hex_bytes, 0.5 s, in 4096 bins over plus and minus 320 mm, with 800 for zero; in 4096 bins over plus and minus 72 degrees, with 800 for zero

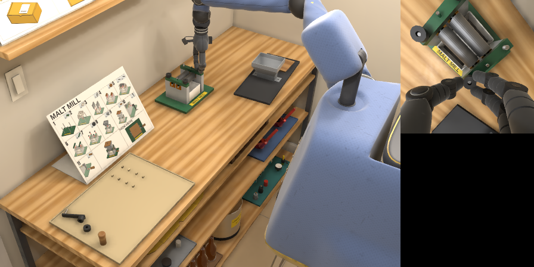R 9 1149 1920, -1 100 0, -15 0 99, 13, tips 0 -17 176, 15 19 178, -15 17 178. Base. Camera 1297, 0 63 78, 100 -1 0

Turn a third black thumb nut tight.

8018037FA800800800D738007AA812800850811800845809800800800
